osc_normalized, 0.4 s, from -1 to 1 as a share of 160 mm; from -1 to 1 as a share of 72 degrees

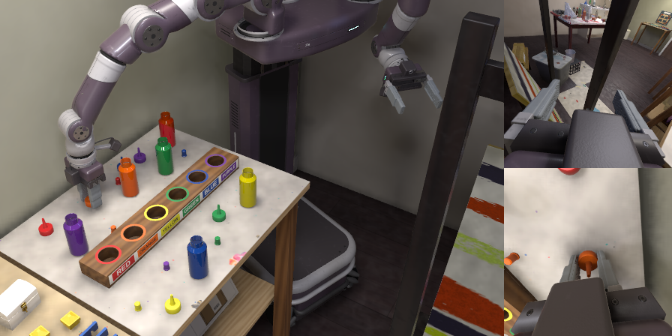R 31 -706 18, -1 -1 -100, -98 -20 1, 32. L 425 40 210, 89 -37 -26, -38 -92 0, 94. Base. Camera 1171 -1065 997, -62 48 -62, 61 79 0

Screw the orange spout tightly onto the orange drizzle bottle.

[0.032, 0.021, 0.274, 0.009, 0.001, 0.305, 1.00, 0.000, 0.000, 0.000, 0.000, 0.000, 0.000, -1.00, 0.000, 0.000, 0.000]
